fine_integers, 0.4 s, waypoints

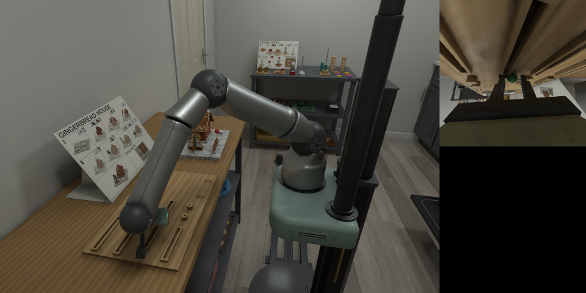R 494 250 34, 23 -70 -68, 95 31 0, 33. Base. Camera 141 827 620, 20 -86 -47, -98 -22 -2
49372,24992,3400,14124,19416,-6209,3325,0,0,0

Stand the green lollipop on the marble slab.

49493,24649,3046,14119,19421,-6208,3325,2,-8,0
